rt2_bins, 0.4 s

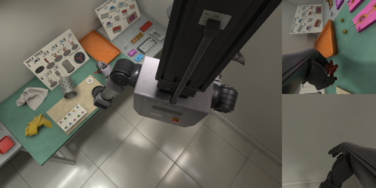R 584 -423 273, 6 -1 -100, 56 -83 4, 96, tips 15 -12 123, 26 105 124, 5 106 125, -16 106 122, -40 102 103. L 332 552 67, -17 55 -82, -98 -21 6, 10, tips 15 -32 124, 21 -55 125, 5 -58 123, -12 -42 56, -28 -40 50. Base. Camera -347 65 1432, 39 7 -92, 27 -96 4

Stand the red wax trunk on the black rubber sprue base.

0 128 128 128 128 128 128 0 128 128 128 128 128 128 128 128 128 128 128 128 128 128 128 113 127 130 77 128 111 255 128 126 127 127 130 128 128 129 128 128 128 128 128 128 128 128 128 128
